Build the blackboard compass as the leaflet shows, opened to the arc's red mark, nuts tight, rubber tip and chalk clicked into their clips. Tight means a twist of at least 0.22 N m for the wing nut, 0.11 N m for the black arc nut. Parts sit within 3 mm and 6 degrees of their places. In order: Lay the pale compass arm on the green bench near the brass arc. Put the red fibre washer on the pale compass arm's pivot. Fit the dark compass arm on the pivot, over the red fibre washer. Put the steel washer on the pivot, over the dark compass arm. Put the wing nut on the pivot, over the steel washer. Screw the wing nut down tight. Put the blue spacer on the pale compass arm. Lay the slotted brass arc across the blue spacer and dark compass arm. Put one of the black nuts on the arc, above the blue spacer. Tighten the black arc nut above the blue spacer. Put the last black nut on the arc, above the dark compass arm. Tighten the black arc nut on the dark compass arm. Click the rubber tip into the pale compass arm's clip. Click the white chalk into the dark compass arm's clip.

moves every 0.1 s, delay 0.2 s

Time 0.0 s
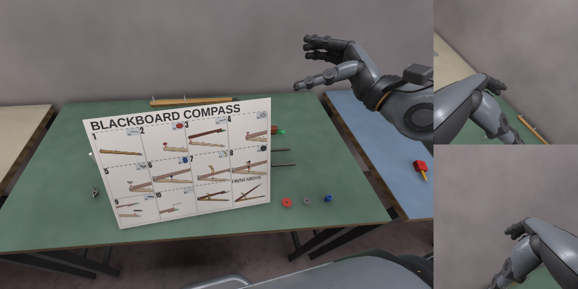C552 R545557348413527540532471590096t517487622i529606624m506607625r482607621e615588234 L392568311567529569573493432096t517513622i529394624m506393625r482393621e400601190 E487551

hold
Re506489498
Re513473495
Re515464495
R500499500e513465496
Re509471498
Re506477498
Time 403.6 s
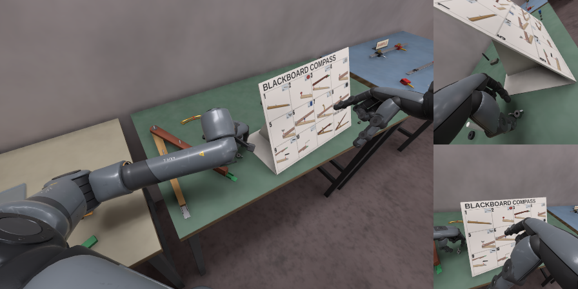C549 R577584337450586504509500600070t517487622i529605624m506544575r487540567e609511227 L517632360504600503453504412017t517477623i526430625m506456575r487460567e421601302 E519549

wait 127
L500504500501500500500
L500508500t500498500i500502500
L500513500t500497500i500503499
L500516500t500499500i500502500
L500516500t500499500i500502500
L500512500t500496499i500505499m500500498r500500498
L500508500t500501500i500499500m500499500r500501500
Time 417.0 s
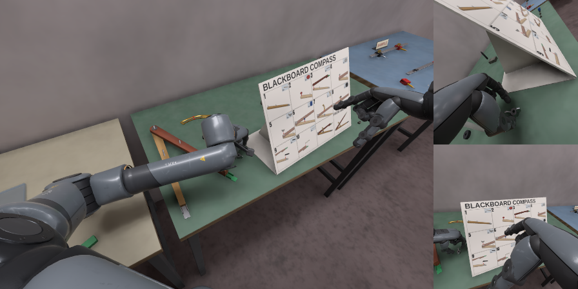C549 R577584337450586504509500600070t517487622i529605624m506544575r487540567e609511227 L517638360503600503453505412014t517475623i525432625m506456575r487460567e421603300 E519549

L500505500t500497500i500503500m500500499r500500499
L500503500t500494499i499505499m500500498r500499498
Lt500492499i499509498m500500497r500500497
Lt500501501i500497501m500500502r500500502
Lt500500501i500500501
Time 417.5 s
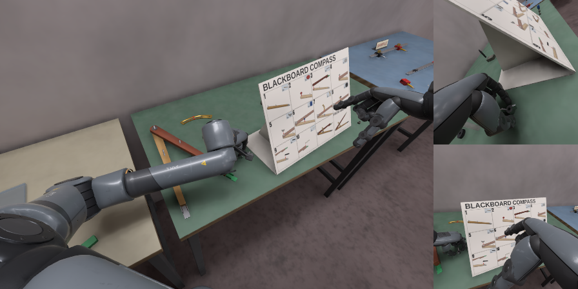C549 R577584337450586504509500600070t517487622i529605624m506544575r487540567e609511227 L518640360504600504453505412008t517472622i525438624m506456573r487459565e422604300 E519549

Li500499500m500500502r500500502
Lt501495499i500506498m500500498r500500498
Lt501491498i499509497m500500497r500500497
Lm500500497r500500497
Lm500500497r500500497
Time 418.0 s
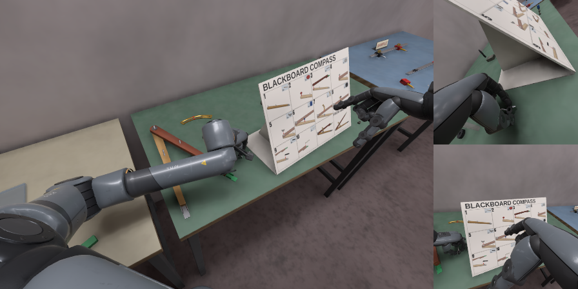C549 R577584337450586504509500600070t517487622i529605624m506544575r487540567e609511227 L518640360504600504453505412004t517469623i525440623m506456573r487460565e422604300 E519549

L500502501m500500497r500500497
L499500501m500500497r500500497
L499495501m500500497r500500497
L500488500501500500500m500500497
L500484500t502493498m500500497r500499497
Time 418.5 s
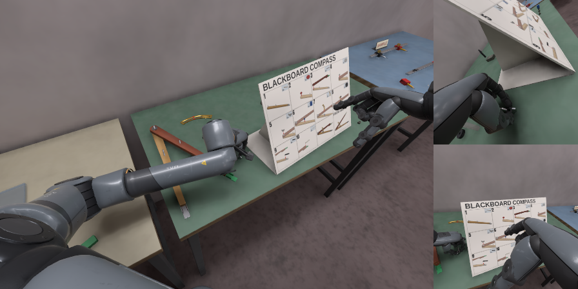C549 R577584337450586504509500600070t517487622i529605624m506544575r487540567e609511227 L517640360504600503453505412002t516468623i525442623m506456569r487460561e422604300 E519549

L500485499
L500489499m500499498
L500495500i500506498m500499498r500499499
hold
hold
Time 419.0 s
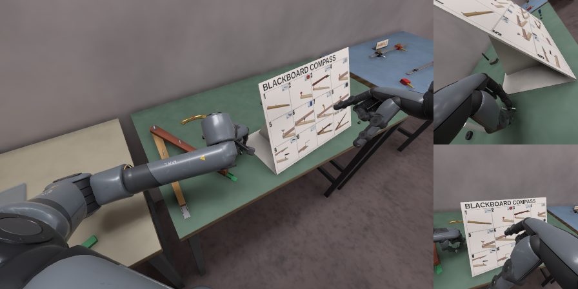C549 R577584337450586504509500600070t517487622i529605624m506544575r487540567e609511227 L518633360504600504453506412002t516467622i525442623m506455565r487459557e422602301 E519549

hold
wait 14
L495495502500502500500
L488489505500504500500
L479482508500507500500
L470477511499510500500
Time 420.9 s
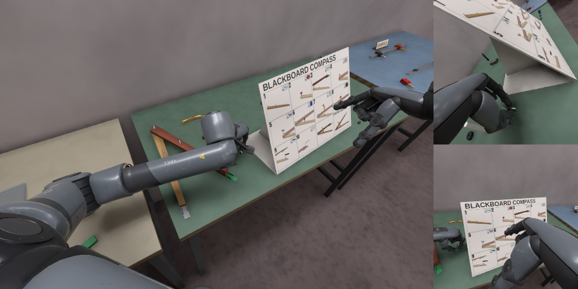C549 R577584337450586504509500600070t517487622i529605624m506544575r487540567e609511227 L516632361504600504451505413002t516467622i525442623m506455564r487458557e419601301 E519549

L461475515499513501500e465469501
L454476519499515501500
L448482521499516501500
L446488522499516501500
L444493523500516501500
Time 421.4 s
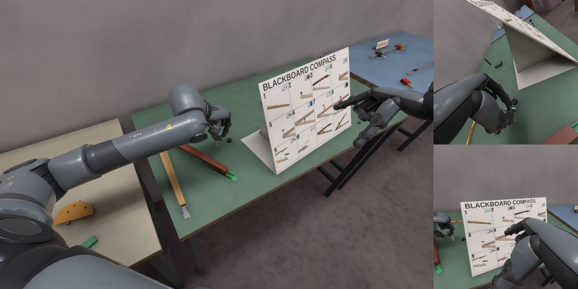C549 R577584336450586504509500600070t517487622i529605624m506544575r487540567e609511227 L496620369503600502433504426002t516467622i525442623m506455563r487458557e401585300 E519549

L444497522500516501500
L444500522499516501500
L444502523499516501500
L444506523499516501500
L446509522500516501500
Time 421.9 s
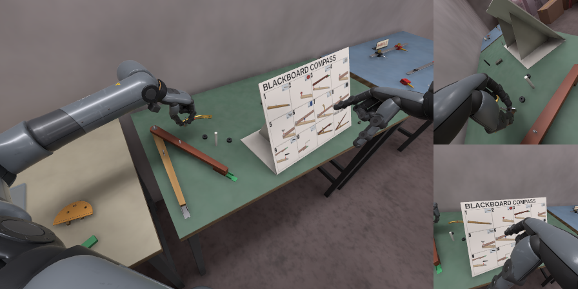C549 R577584337450586504509500600070t517487622i529605624m506544575r487540567e609511227 L466618381502600501414502448002t516467622i525442623m506455563r487458557e392573297 E519549

L452511519500514501500
L460512516500512502500
L472510512500509502500
L482506507500506501500
L491503503t503493498i499507498r500499500
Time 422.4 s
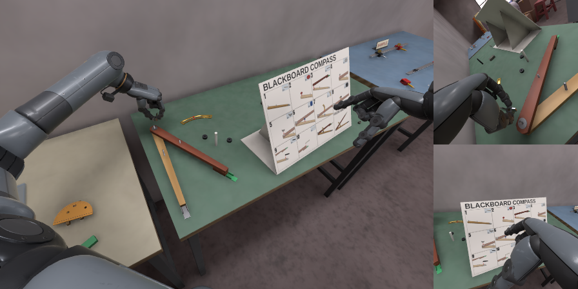C549 R577584336450586504509500600070t517487622i529605624m506544575r487540567e609511227 L442623391502600500405501470002t516467622i525442623m506455563r487458557e396574301 E519549

hold
hold
hold
hold
hold
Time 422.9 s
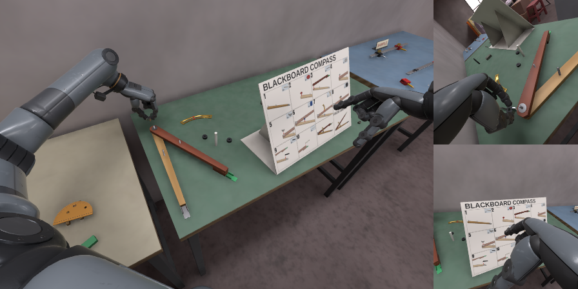C549 R577584337450586504509500600070t517487622i529605624m506544575r487540567e609511227 L437625393501600500403501475002t517467622i525441624m506455563r486457557e398575303 E519549

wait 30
Lt501493499i499508497
hold
hold
hold
hold
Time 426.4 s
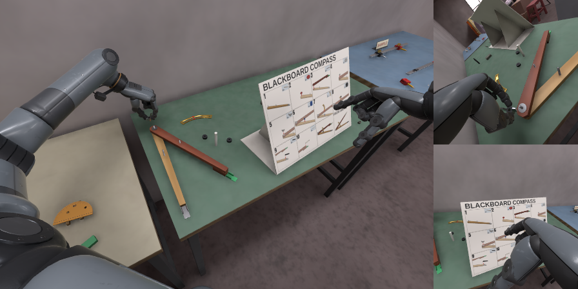C549 R577584337450586504509500600070t517487622i529605624m506544575r487540567e609511227 L437625393501600500403501475003t516468623i525442624m506455563r486457557e398575303 E519549

Lt502492498i499509498
hold
hold
hold
Lt503491498i499509496
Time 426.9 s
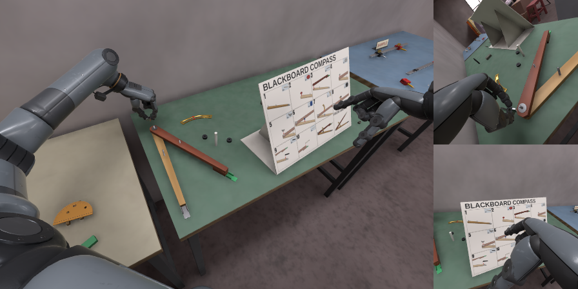C549 R577584337450586504509500600070t517487622i529605624m506544575r487540567e609511227 L437625393501600500403501475002t516468623i524443624m506455563r486457557e398575303 E519549

hold
hold
hold
hold
hold
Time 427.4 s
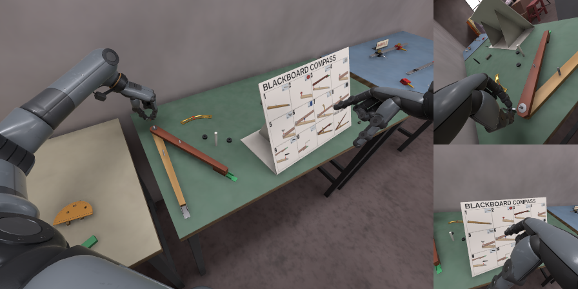C549 R577584337450586504509500600070t517487622i529605624m506544575r487540567e609511227 L437625393501600500403501475002t516468623i524443624m506455563r486457557e398575303 E519549

L502501497
L505503494
L507506493500500501500
L508507493
L505507495
L502505498
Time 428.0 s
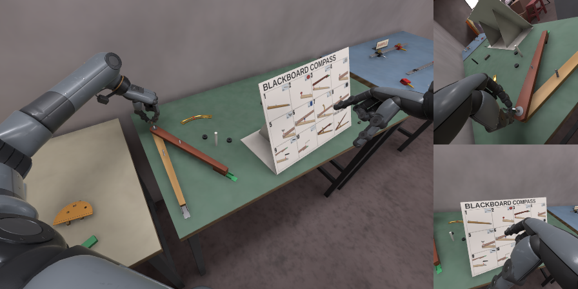C549 R577584337450586504509500600070t517487622i529605624m506544575r487540567e609511227 L439627391500600500403500475002t516468623i524443624m506455563r486457557e397575302 E519549

hold
hold
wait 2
L500501500
L500504500
L500506500
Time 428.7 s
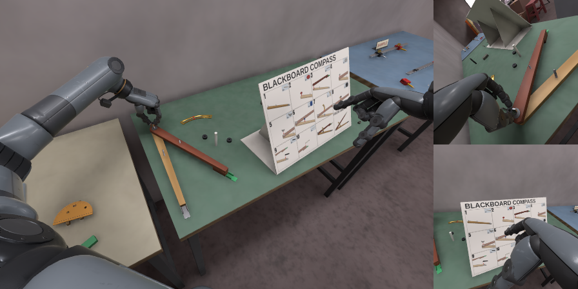C549 R577584337450586504509500600070t517487622i529605624m506544575r487540567e609511227 L440628390500600500403500475002t516468623i524443624m506455563r486457557e397576301 E519549

L500508499
L500507500
L500505500
L500503500
hold
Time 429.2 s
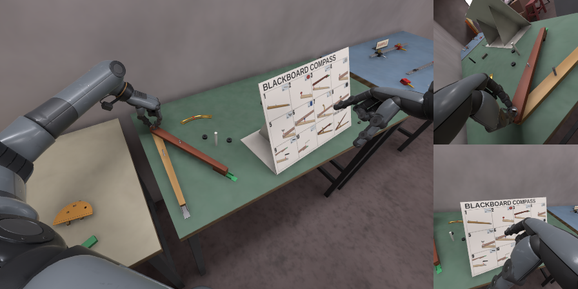C549 R577584337450586504509500600070t517487622i529605624m506544575r487540567e609511227 L440631390500600500403500475002t516468624i524443624m506455563r486457557e397577301 E519549

hold
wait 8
R501500500
R505498499501500499500
R511495497501500497500
R518492494502499495500
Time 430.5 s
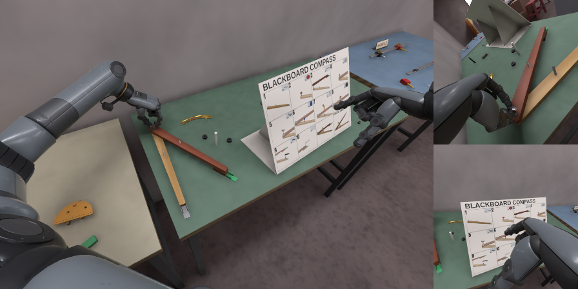C549 R578583336450587505509499600070t517487622i529605624m506544575r487540567e610512226 L440631390500600500403500475002t516468624i524443624m506455563r486457557e398577301 E519549

R524490491503499494500e504501483
R530489488503499493500e505502478
R533488485504499492500e507506474
R536489482504498491500e508511471
R536491479504497491500e509515470
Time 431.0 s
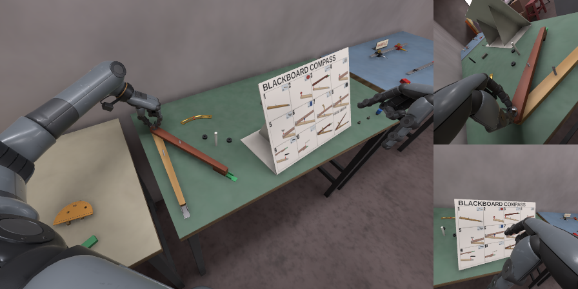C549 R592578331461592509506493600070t517487622i529605624m506544575r487540567e612513216 L440631390500600500403500475003t516468624i524443624m506455563r486457557e398577301 E519549

R533494478503496491500e510520470
R529498478503495492500e511526472 Lt504490497i499507497
R523504480504493492500e511533476
R515509483504490493500e511537481
R507513487503488494500e511542487
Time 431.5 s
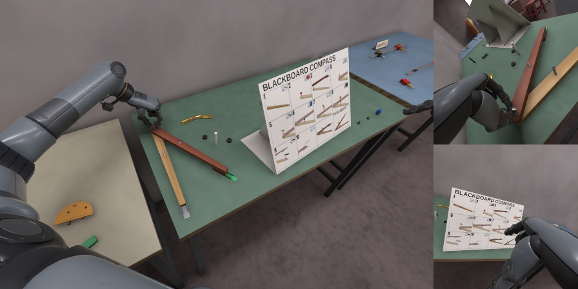C549 R609576319475596514496484599070t517487622i529605624m506544575r487540567e618526200 L440631390500600500403500475003t517468623i524443623m506455563r486457557e398578301 E519549

R495516495503485494500e512547498
R484520501504483494500e510548505
R472519508505480493500e509549515
R461517513505477493500e507549524 L500502500500499500500
R452512518506475492500e504545534
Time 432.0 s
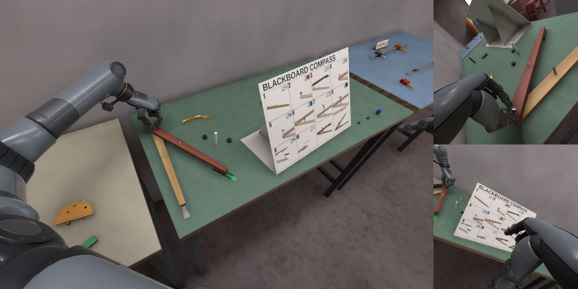C549 R605585317482597516465479591070t517487622i529605624m506544575r487540567e623552200 L440631390500600500403500475003t517468623i524443623m506455563r486457557e397577301 E519549

R444509519507473491500e500541541 L500502500500500500500
R437504520509472490500e497533545
R433500518509471489500e494527549
R432496515510471488500e490521552
R433493511510472487500e487515552
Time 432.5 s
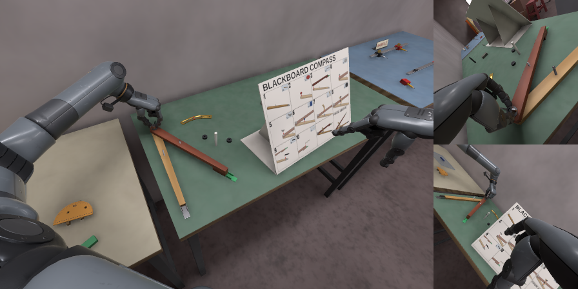C549 R574589327490597522421479558070t517487622i529605624m506544575r487540567e623572223 L440631390500600501403500475003t517468623i524443623m506455563r486457557e397577301 E519549

R436492506510474487500e486508548
R441491503510476488500e484504545
R446491500510478489500e483501540
R453491498509480490500e484499534
R461493496508483491500e486497528
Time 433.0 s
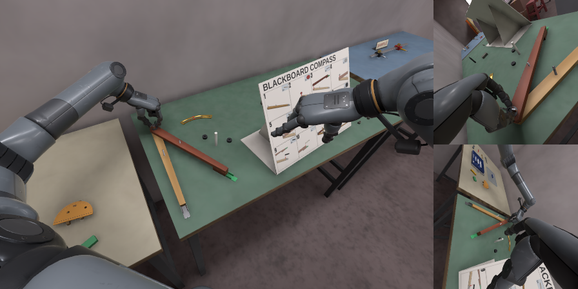C549 R542584331499593537401494511070t517487622i529605624m506544575r487540567e615576249 L440631390500600501403500475002t517468623i524443623m506455563r486457557e397577301 E519549

R469495496507486492500e487498523
R477496496505490494500e490497517
R485497498503494497500
R493499499502497499500
hold
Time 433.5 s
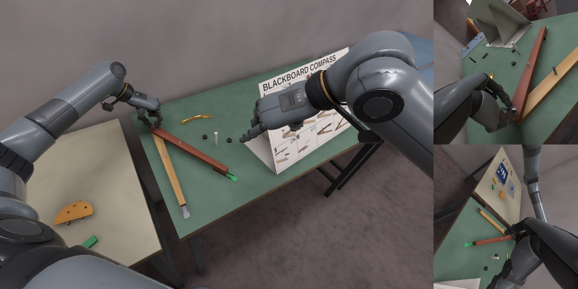C549 R527581329501588547401507489070t517487622i529605624m506544575r487540567e610574259 L440631390500600501403500475002t517468623i524443623m506455563r486457557e397577301 E519549

hold
R500500501
hold
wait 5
R495504502500499500500
R490509505t500501500i500499500
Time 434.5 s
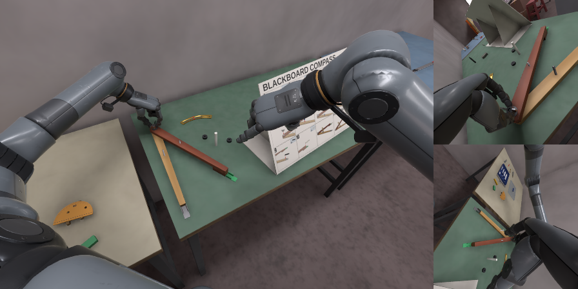C549 R526581329501588548401508487070t517487622i529605624m506544575r487540567e609574261 L440631390500600501403500475002t517468623i524443623m506455563r486457557e397577301 E519549

R481516508501499500500i500501500
R473523511501498500500i500501500
R466530515501497500500i500502499
R461535517502497500500t500501501
R458537517502497500500
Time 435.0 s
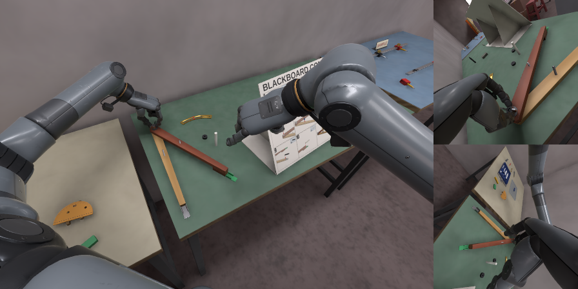C549 R516589333500587549401508485069t517488622i529604624m506544575r487540567e602578267 L440631390500600501403500475002t517468623i524443623m506455563r486457557e397577301 E519549

R458536517502497500500
R458536518502497500500
R457537518502496501500
R458537517502496501500
R459536517503497500500
